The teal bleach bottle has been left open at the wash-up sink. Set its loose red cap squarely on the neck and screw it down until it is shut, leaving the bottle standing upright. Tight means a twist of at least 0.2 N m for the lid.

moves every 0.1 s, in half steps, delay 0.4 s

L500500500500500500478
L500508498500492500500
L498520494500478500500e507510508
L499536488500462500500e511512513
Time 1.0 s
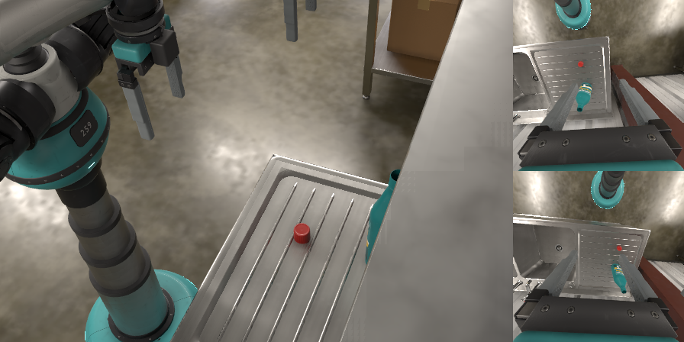C548 R458647407501600500541500591080e399608383 L512654464500600500541500591080e463618505

L499552482500446500500e509512513
L497562478500434500500e511516513
L497568478500428500500e513518511
L497568478500426500500e517520509
L497566478500426500500e522526507
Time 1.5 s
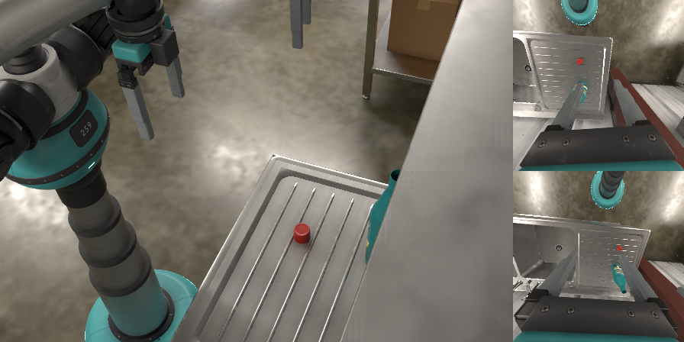C548 R458647408501600500541500591080e399608383 L511660462500600500521500598058e465620507

L497566478498426500500e522528505
L497566478498426500500e522530501
L497566478500426500500e522532499
L497564478500426500500e518528495
L497564478500426500500e515520491
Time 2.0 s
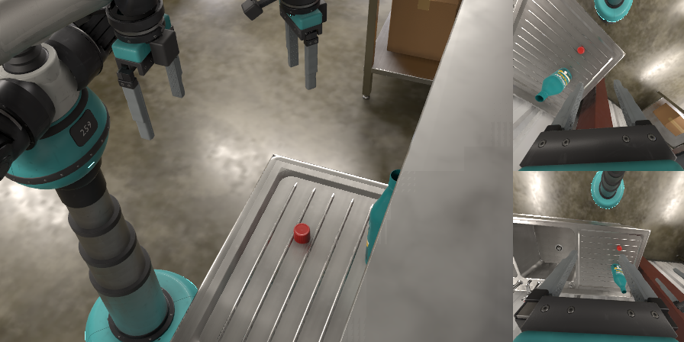C548 R458647408501600500541500591080e399608383 L511678456500600501455499589058e469625509

L497564478500428500500e517524491
L497564478500428498500e515522489
L497568478500426500500e513520485
L497570478498426500500e517528485
L496572474498426500500e517530481
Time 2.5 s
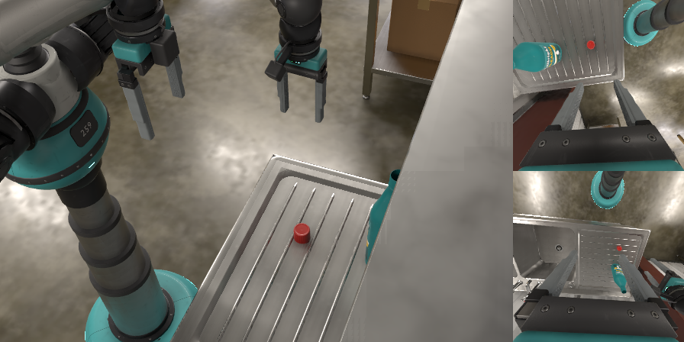C548 R458647408501600500541500591080e399608383 L510696450500600501408499540058e474632508

L498574474500426498500e517534479
L497574476500426498500e517536477
L497574476500426500500e516536475
L497572476500426500500e516542473
L497572476500426498500
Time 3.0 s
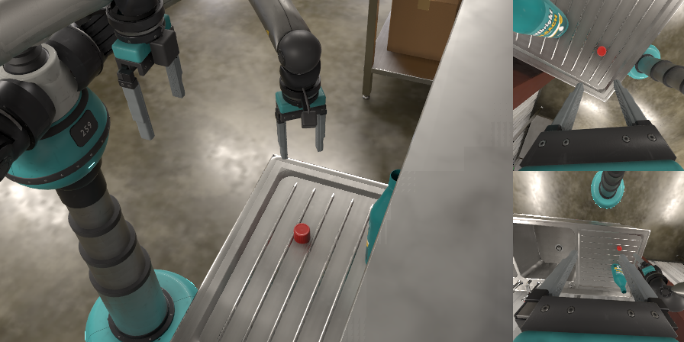C548 R458647408501600500541500591080e399608383 L509715444500600500404500472058e479639503

L495572476498428498500
L497568476498430498500e510542475
L497564478500432500500e510548473
L499552482500442500500e503530476
L499536488498460498500
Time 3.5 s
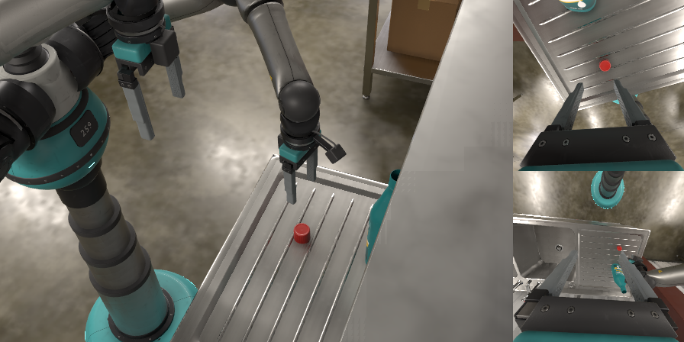C548 R458647407501600500541500591080e399608383 L508735437500600501444500417058e483650496

L498520494500478500500
L500508498500492500500
hold
hold
L500502500500500500500
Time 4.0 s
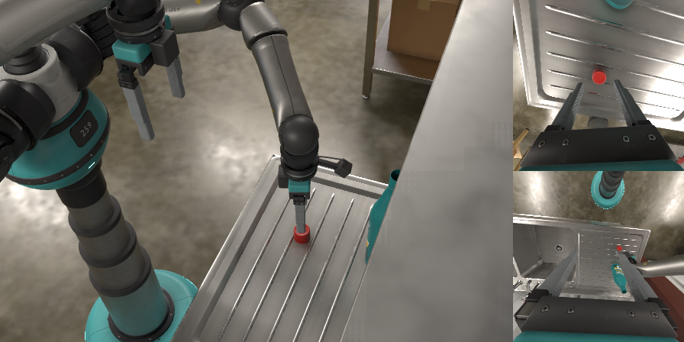C548 R458647407501600500541500591080e399608383 L507749432500600500491500400058e485659489

L500514500
L500530500
L500546498
L498556498e504550494
L500548500
L502534502
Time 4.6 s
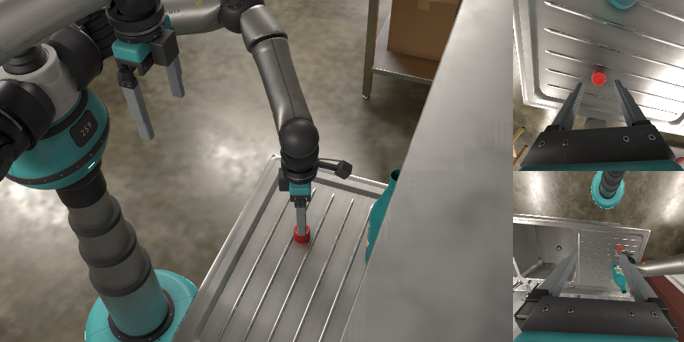C548 R458647407501600500541500591080e399608383 L507751432500600500493500400058e485660488

L502516498
hold
L500500500
L500500500500500500460
L500500500500500500460
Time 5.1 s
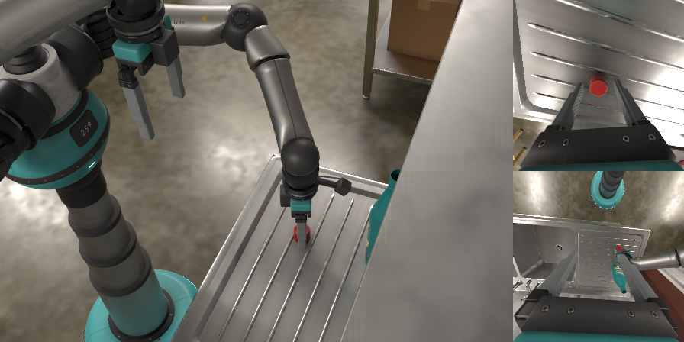C548 R458647408501600500541500591080e399608383 L507763432500600500493500400058e485669486

L498500500500500500460
L500500500500500500460
L500498500500500500463
L500500500
L500500500
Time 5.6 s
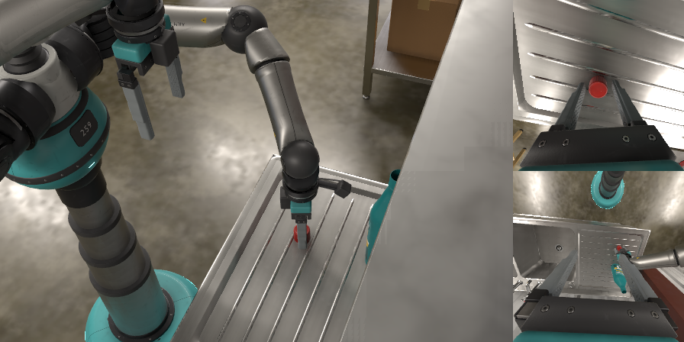C548 R458647407501600500541500591080e399608383 L507764431500600500493500400047e485670486

hold
hold
L500480500500494500500
L500456500500488500500
L500428500500480500500
L500408500500474500500
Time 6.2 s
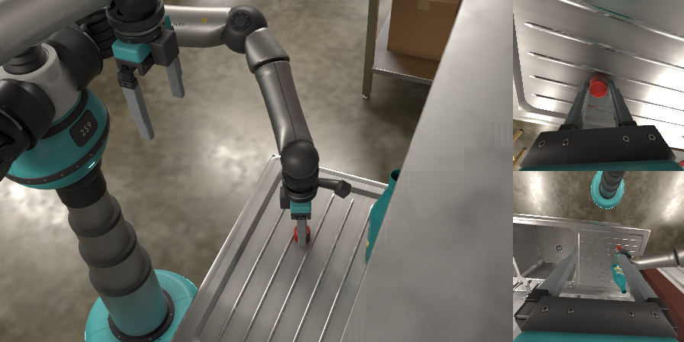C548 R458647407501600500541500591080e399608383 L507764431500600500493500400035e485670486

L500394500500470500500
L498386500500468500500
L498384500500468502500
L500384500500468502500
L500386500502468502500
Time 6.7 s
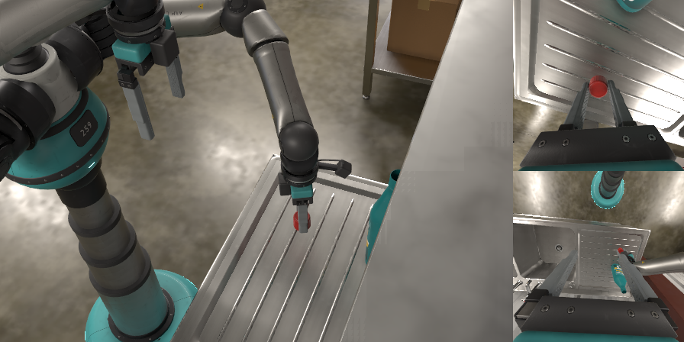C548 R458647407501600500541500591080e399608383 L507749431500600500507500400035e485661489

L500386500502468500500
L504388498500466500500e476446493
L512390499500460500500
L524414497500450500500
L532444496500442500500
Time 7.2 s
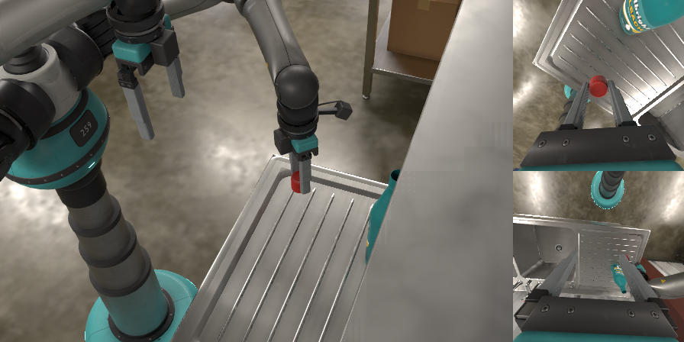C548 R458647408501600500541500591080e399608383 L507718432500600500537500407035e482645493

L538472496500440500500
L540490496500444500500
L532502498500458500500
L522506497500472500500
L512504499500486500500
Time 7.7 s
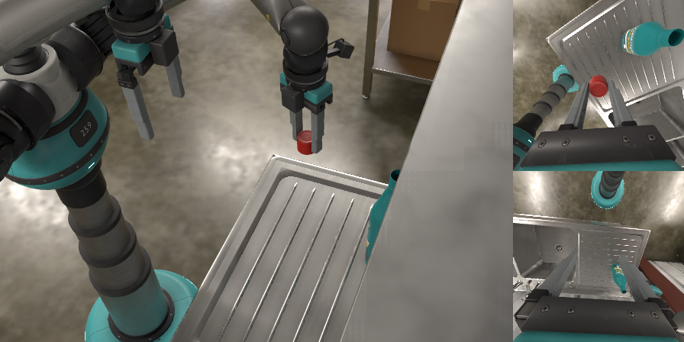C548 R458647407501600500541500591080e399608383 L511694431500600500568500427035e476635489

hold
hold
hold
R512510503510510499500 L500500500
R526524506520520499500
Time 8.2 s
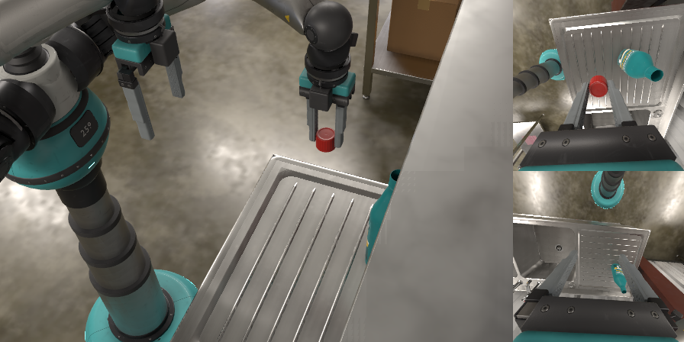C548 R458647407501600500541500591080e399608383 L519692430500600500591500459035e477637483

R544538507532532498500
R557548512542542497500e521540449
R563554514548548495500e516548441
R565554512550552495500
R565550512550552495500
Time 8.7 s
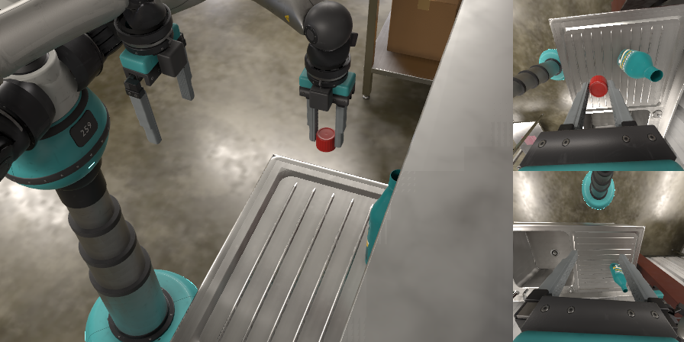C548 R461650408501600507547493588080e400610381 L519692430500600500591500459035e477637483

R568548510552552495500
R570548508552552495500
R570548506550552495500
R568548506550552495500e496548462
R570548506551552493500e500552466
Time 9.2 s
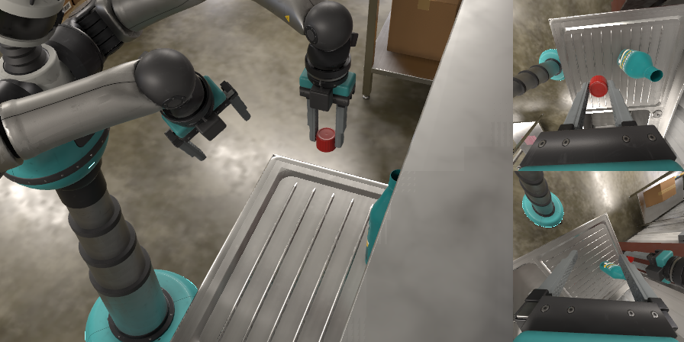C548 R480665412519585549580458542080e404622367 L519692430500600500591500459035e477637483

R574550505551552493500e510562469
R578554501552552495500e520574473
R578554499552552495500
R576556497550552495500
R574554497549550493500
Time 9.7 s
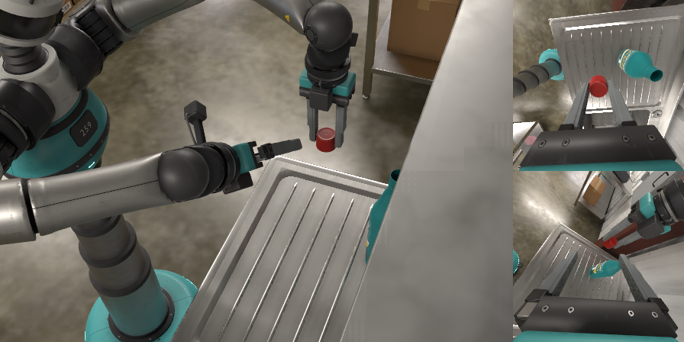C548 R499678414551555566583449478080e404636356 L519692430500600500591500459035e477637483

R570552494546550495500
R569550492546550495500
R562546494544548495500
R549536493536538494500
R532522496524526495500
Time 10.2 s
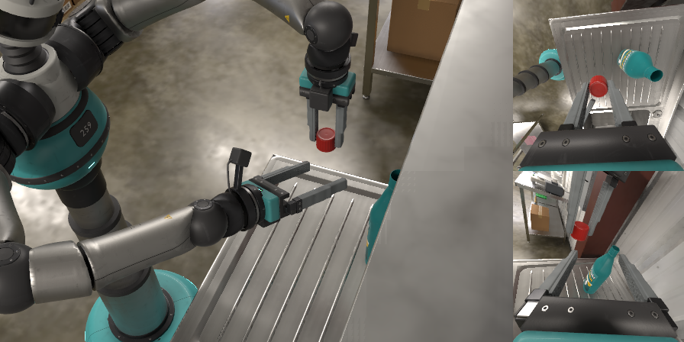C548 R520693413582522553558472423080e412662351 L519692430500600500591500459035e477637483

R516512499512514497500
R506502500
hold
hold
hold
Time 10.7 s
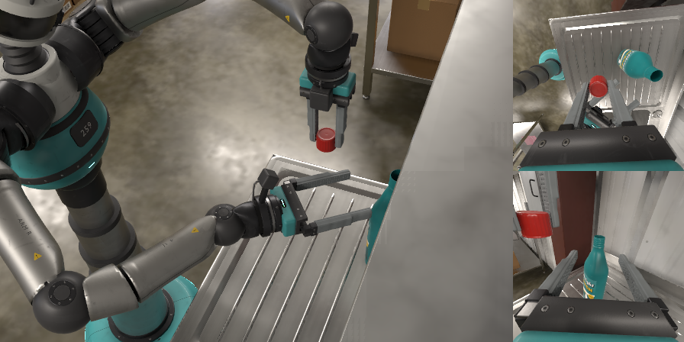C548 R533703411596507527527499404080e418692358 L519692430500600500591500459035e477637483

hold
R518500505
R535500512
R553500517
R565500520
R569498520
R567498520
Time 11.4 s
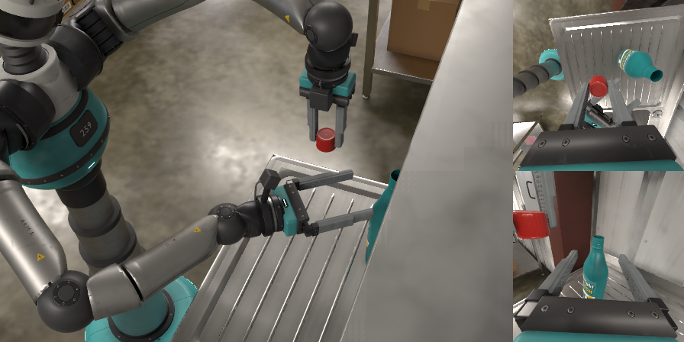C548 R535703412596506527527500404080e420694360 L519692430500600500591500459035e477637483

R553498515
R537500510
R520500503
hold
hold
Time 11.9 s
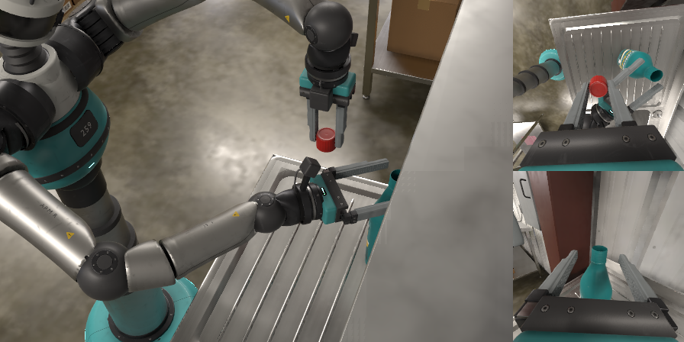C548 R550703416596506527527500404080e432693373 L519692430500600500591500459035e477637483

R500500500500500500460
R500500500500500500460
R500500502500500500460
R500500500500500500460
R500500500500500500460
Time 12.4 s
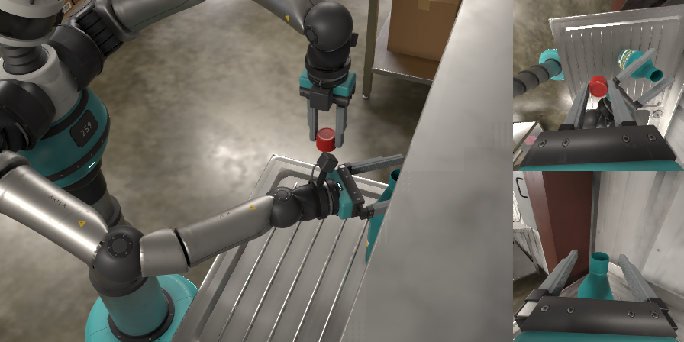C548 R557703418596506527527500404080e436693379 L519692430500600500591500459035e477637483

R500500500500500500460
R500500500500500500460
R500500500500500500467
hold
hold
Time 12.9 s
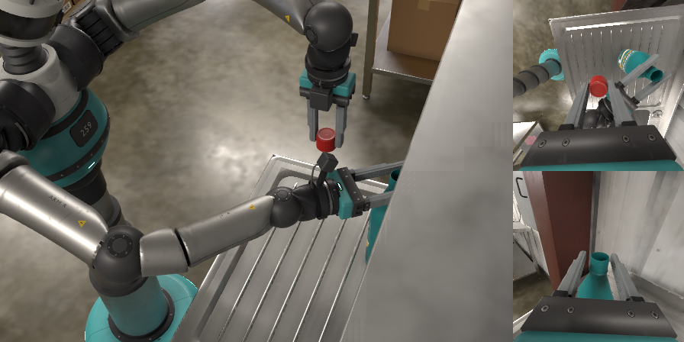C548 R557703418596506527527500404042e436693379 L519692430500600500591500459035e477637483

hold
hold
R492488505
R479478513500498500500
R458474524500494500500
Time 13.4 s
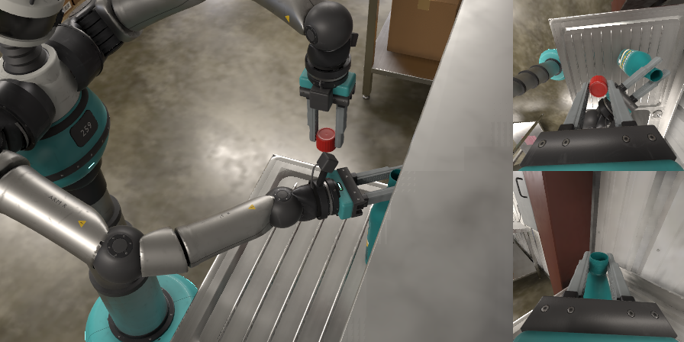C548 R557703418596506527527500404030e436693379 L519692430500600500591500459035e477637483

R440480534500490498500
R429490542502486498500
R427492546502484498500
R429494544500486498500
R433494540500488496500
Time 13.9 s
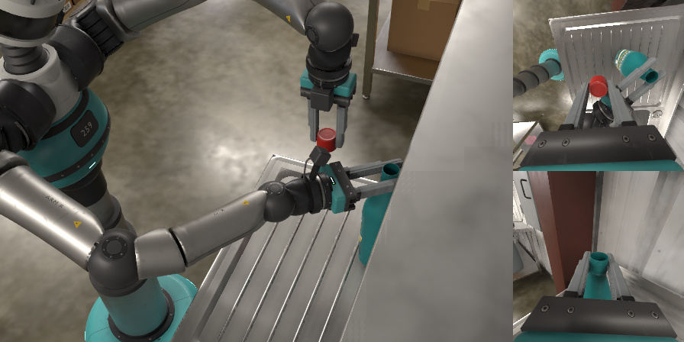C548 R552700421596507528529500404030e434690374 L520692430500600500591500459035e477637483

R448498531500490496500
R465504522500492498500
R479510513
R487516509500498500518
R494510506
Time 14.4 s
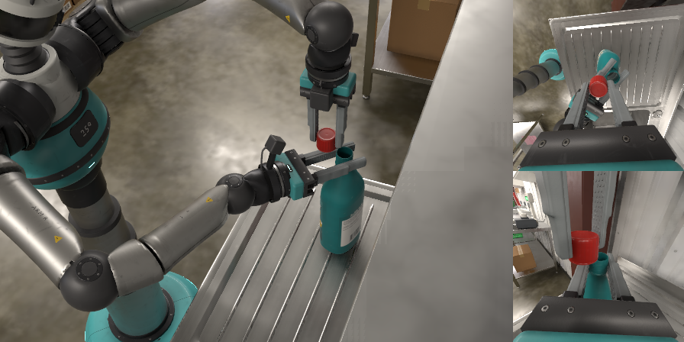C548 R533700432591507540540500408030e427690365 L519692430500600500591500459035e477637483

R498502502
hold
R500506498500500500526
R500516500
R500528500
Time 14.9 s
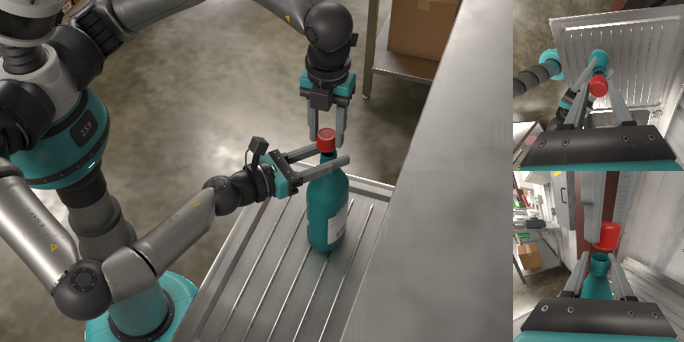C548 R527702436590506543543500410036e424693364 L519692430500600500591500459035e477637483

R500540500
R498546500
R498540500
R500528500
R500516500
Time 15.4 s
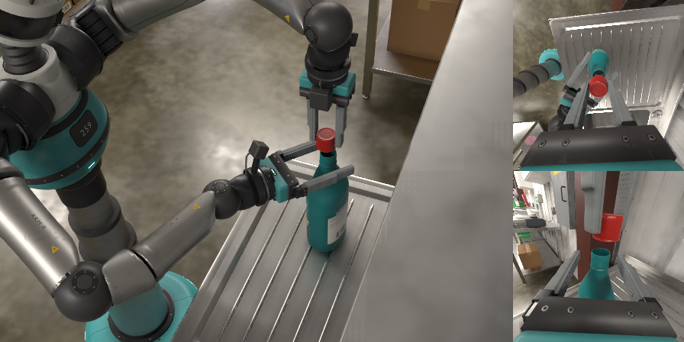C548 R527706436590506543543500410074e424696365 L519692430500600500591500459035e477637483

hold
hold
R500500500500500500460
R500500500500500500460
R500500500500500500460
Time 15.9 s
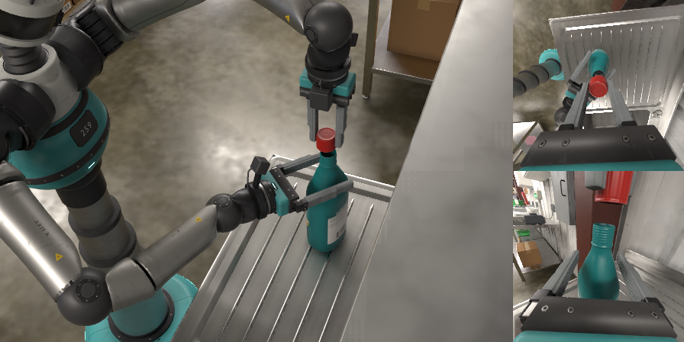C548 R527715436590506543543500410074e421704367 L519692430500600500591500459035e477637483

R500500500500500500460
R500500502500500500490
R500500502500500500490
R500500502500500500490
hold
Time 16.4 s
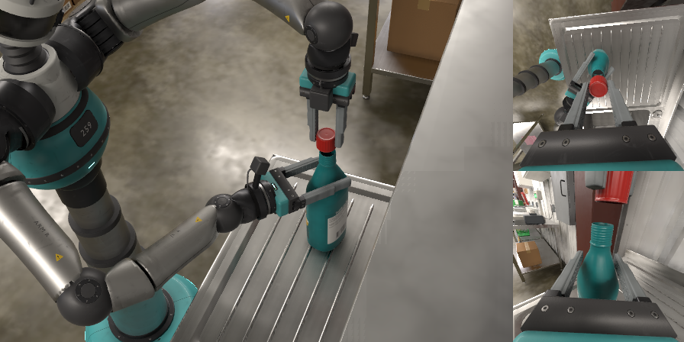C548 R527715436590506543543500410059e421704367 L519692430500600500591500459035e477637483

hold
hold
hold
hold
L504510506
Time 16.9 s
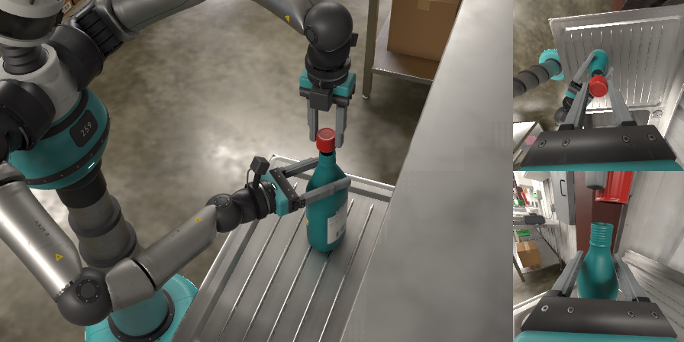C548 R527715436590506543543500410057e421704367 L519692430500600500591500459035e477637483

L505520512
L505522512
L502516508
L500510502
hold
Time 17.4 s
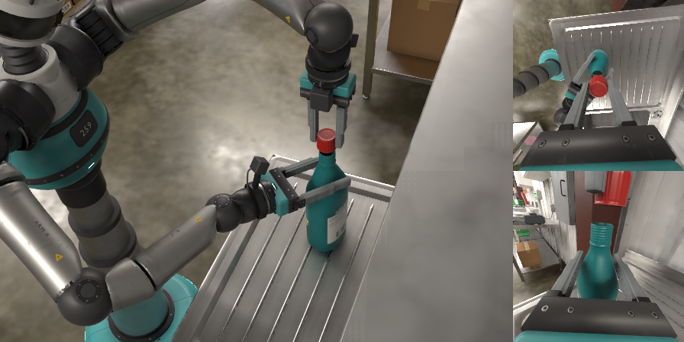C548 R527715436590506543543499410057e421704367 L520694431500600500591500459035e477637483

L500500500
hold
hold
L500504502
L502508502
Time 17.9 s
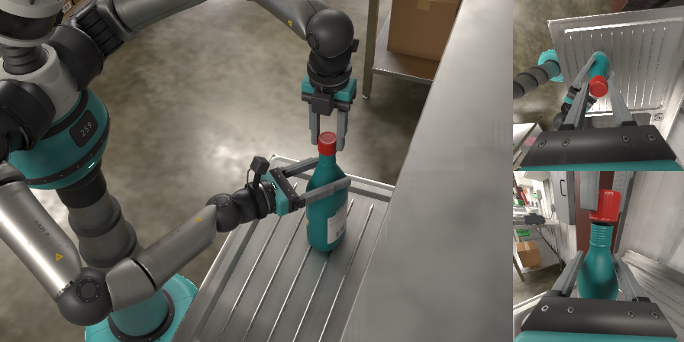C548 R527715436590506543543499410057e421704367 L520697432500600500591500459035e478638486

L502510502
L500510500
L500510500
L500500500
hold
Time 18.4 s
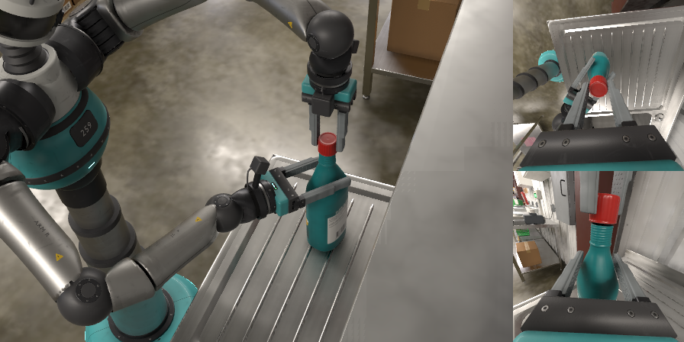C548 R527715436590506543543499410057e421704367 L520698433500600500591500459035e478639486

hold
hold
hold
hold
L500502500
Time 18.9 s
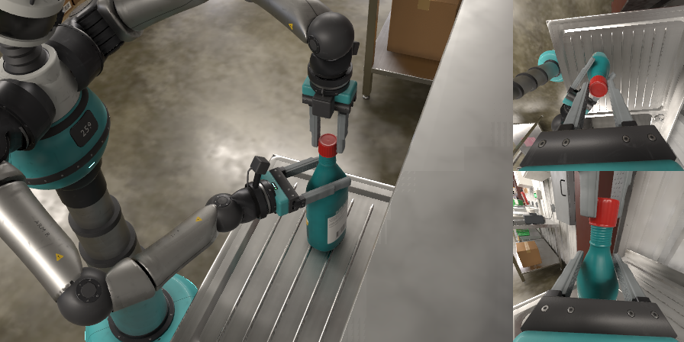C548 R527715436590506543543499410057e421704367 L520698433500600500591500459035e478639486

L500506500
hold
hold
hold
L500502500
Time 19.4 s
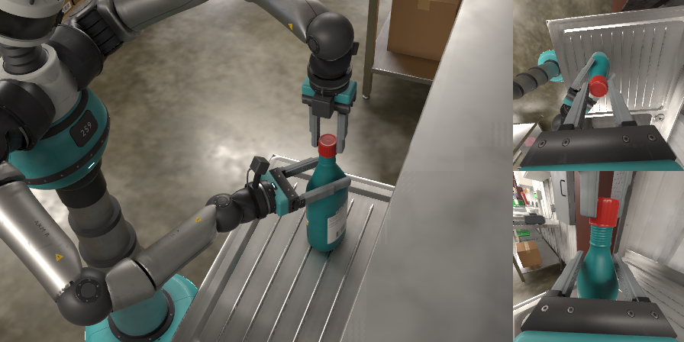C548 R527715436590506543543499410057e421704367 L520698433500600500591500459035e478639486

L500504500
L500508500
L500510502
L500512502
L500512500
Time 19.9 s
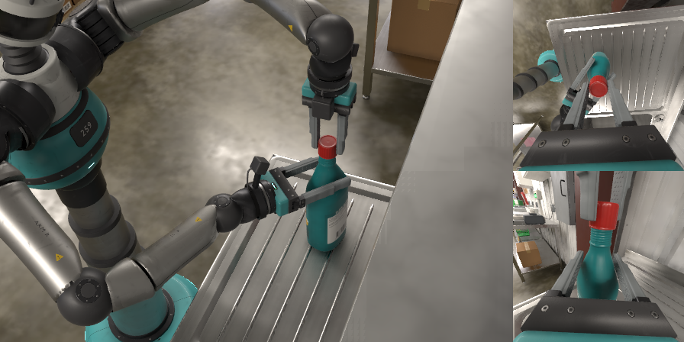C548 R527715436590506543543500410057e421704367 L520699433500600500591500459035e478639486

L500512500
R500500500 L500510500
L502508500
hold
hold
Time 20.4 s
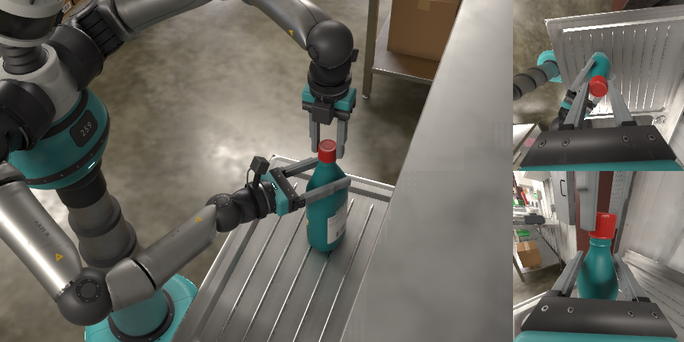C548 R527715436590506543543499410057e421704367 L520702433500600500591500459035e479640487

hold
L500502502500514498500
L500504502500536498500
L502504502502560500500
L502506500502580500500
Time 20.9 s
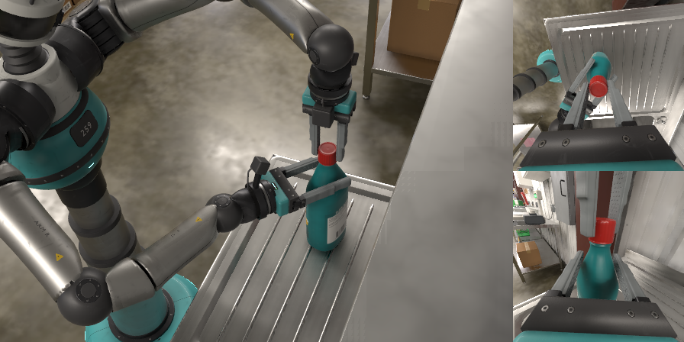C548 R527714436590506543543500410057e421704367 L520703432499600499591500459035e479641487

L502506500500590498500
L500506502500594500500
L502506502500596500500
L502504500500596500500
L500504502500594500500
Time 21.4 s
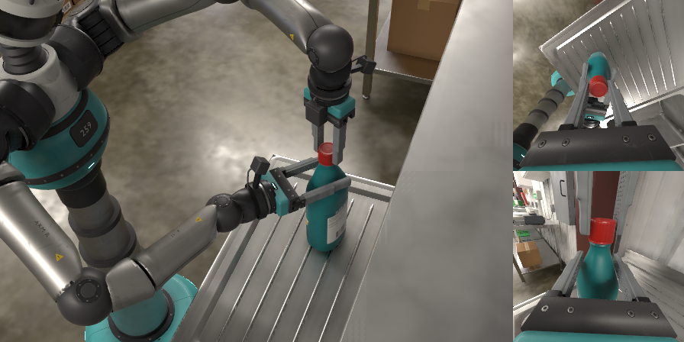C548 R527714436590506543543500410057e421704367 L520704432500600500561500420035e480642487

L500506502500594500500
L500506502502594500500
L500506502502596500500
L500504502502596500500
L500504502502596500500
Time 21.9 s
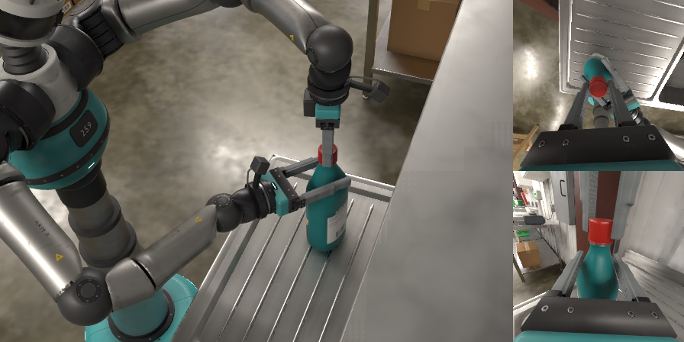C548 R527714436590506543543500410057e421704367 L520704432500600499486499401035e481645488

L500506502502594500500
L500506502502594500500
L500504504502596500500
L502504504502596500500
L502506502502594500500
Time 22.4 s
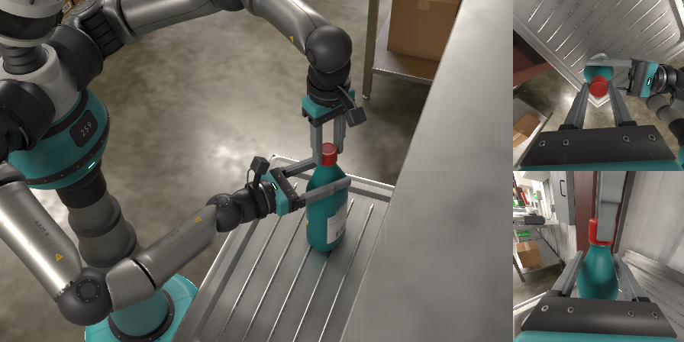C548 R527714436590506543543500410057e421704367 L520704432501600499410500456035e482648489

L500506502502594500500
L500504502502594500500
L502504504502594500500
L502504504502594500500
L500504504502596500500
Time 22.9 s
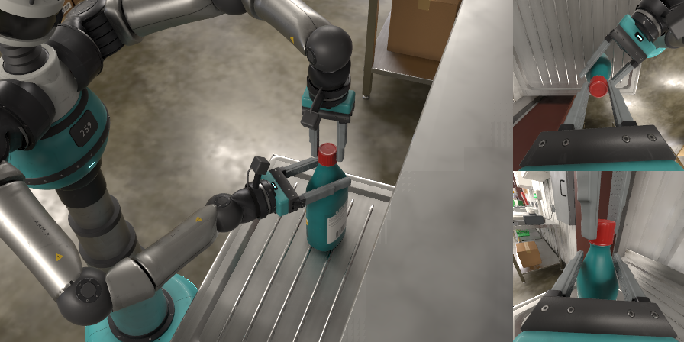C548 R527714436590506543543500410057e421704367 L520704432500600499409501541035e483650489

L500506502504596498500
L500506502504590498500
L502506502502578500500
L502504504502566500500
L502506504502554498500
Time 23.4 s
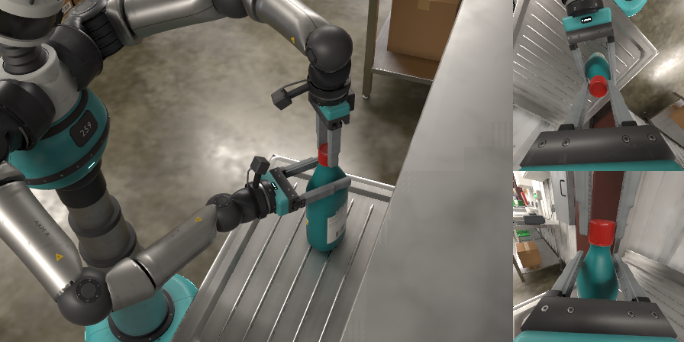C548 R527714436590506543543500410057e421704367 L520704432500600498474501597035e483652490

L502506502502540498500
L502506502502530498500
R500504500500498500490 L504506502502522498500
hold
hold
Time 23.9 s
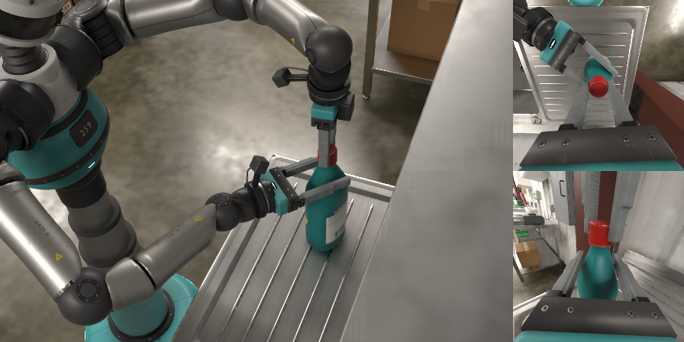C548 R527714436590506542542500409056e421704367 L520704432500600499535501594035e484654490

hold
hold
L502500500500500500500
hold
hold
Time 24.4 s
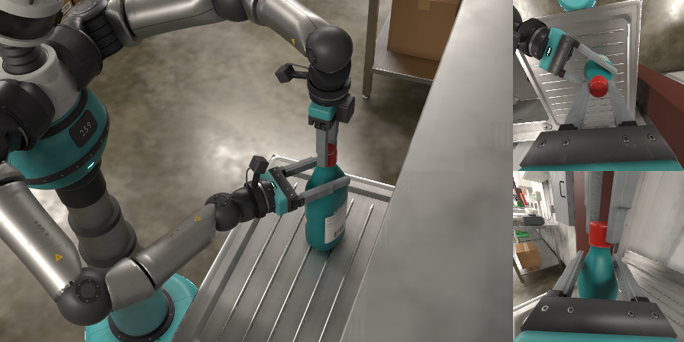C548 R527714436590505542542500409055e421704367 L520704432499600499545501589035e484654489

R500504500
R500504500498498502510 L500500500500500500524
hold
hold
L500500500
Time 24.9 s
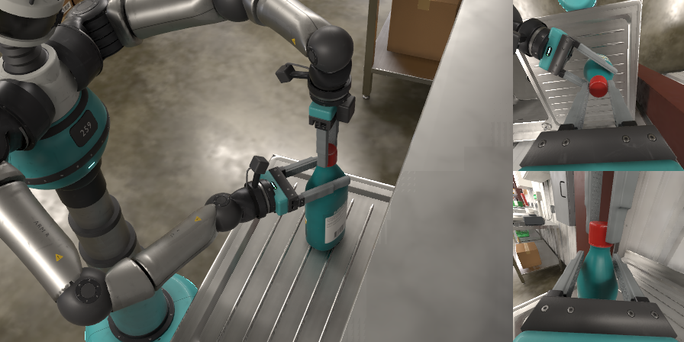C548 R527714436590505543543500410055e421704367 L520704432499600499545501589035e484654489

hold
R502496500 L500486500502502498500
R502492500 L500466500502504498500
R500482500 L500440500
R498472500 L500420500
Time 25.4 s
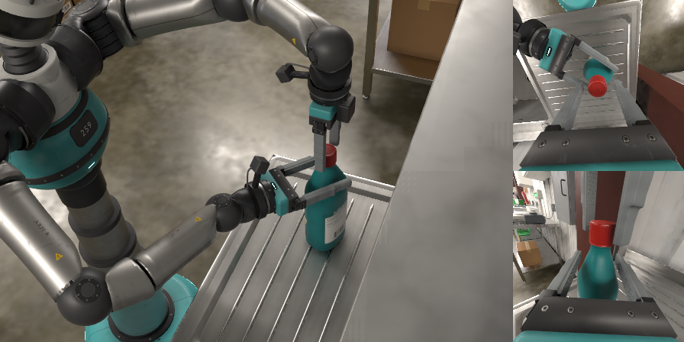C548 R527715436590506543543499410065e421703367 L520704432499600499545501589059e484654489

R500462500 L500422498
R500458498 L498440498
R500462498 L498466500
R500472500 L500488502
R500482502
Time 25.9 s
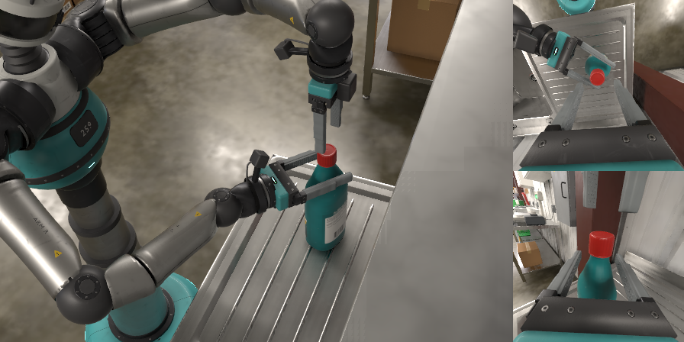C548 R527710436590506543543499410065e422700366 L520690432500600500546500589059e482648486

L500500500
hold
R500500500500500500460
R500500500500500500460
R500500500500500500460
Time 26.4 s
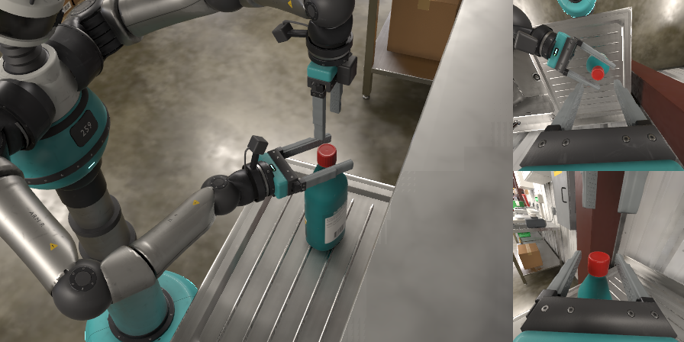C548 R527702436590506543543499410065e424692364 L520684433500600500546500589059e480644483

R500500500500500500460
R500500500500500500460
R500500500500500500490
R502500500500500500490
R508492496500502500490
